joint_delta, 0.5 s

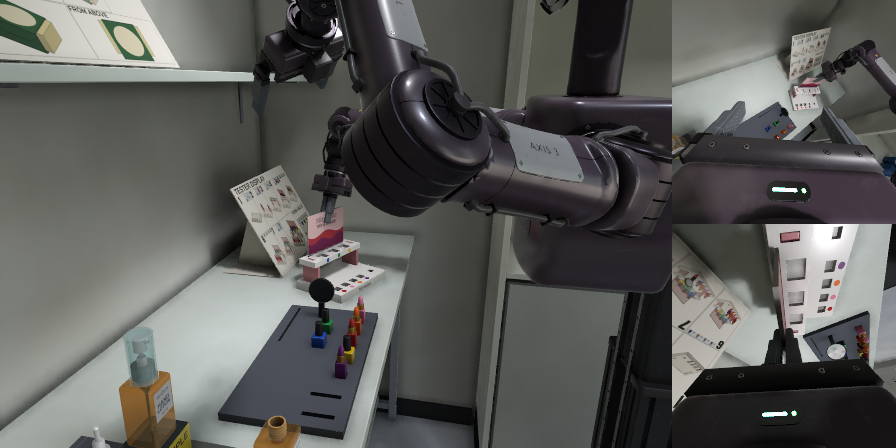R joints 103 53 -116 51 -74 34 26, 590 -451 185, 14 32 -94, -91 42 0, 4. L joints 104 45 -50 102 -83 14 -55, 509 66 544, 43 -65 -62, -63 -71 31, 110. Torso joints 766. Base. Camera 265 804 559, 22 -93 -29, -97 -23 0

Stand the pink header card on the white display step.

R485501504500513497502496 B500500500
